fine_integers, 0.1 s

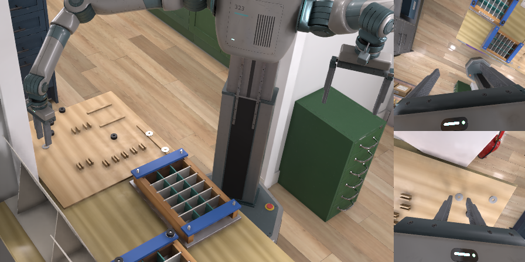R 481 -695 911, 0 0 -100, -44 -90 0, 43. L 576 357 1454, 0 0 -100, 0 -100 0, 128. Base. Camera 1837 225 2320, -74 -17 -65, -28 96 7
48054,-69473,91109,-30613,7058,-12,4332,57594,35707,145429,31413,7,-27,12800,0,0,0

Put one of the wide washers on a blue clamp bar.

48036,-69449,90817,-30617,7060,-21,4332,57611,35714,145417,31400,8,-50,12800,3,-9,-2
